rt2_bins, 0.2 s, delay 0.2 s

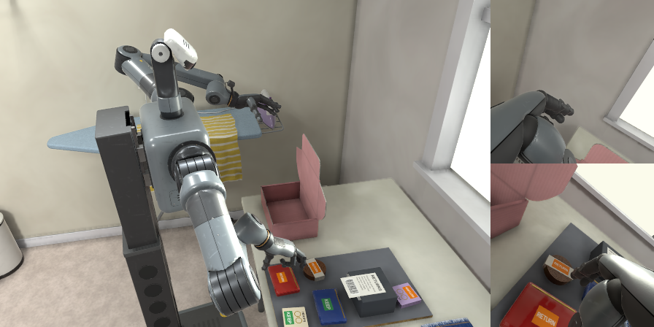R 307 -202 100, 1 0 -100, 98 -19 1, 96, tips 17 -13 122, 29 106 123, 6 107 125, -13 40 67. L 438 270 413, 50 -69 -52, -82 -58 -2, 96, tips 17 13 122, 29 -106 123, 6 -107 125, -18 -107 121. Base. Camera -17 -999 1034, 22 82 -53, 95 -30 -5

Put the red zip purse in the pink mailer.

0 128 128 121 128 128 128 0 128 128 128 128 127 128 128 127 128 128 128 128 128 128 128 128 128 128 0 128 128 128 128 128 128 128 128 128 128 128 128 128 128 128
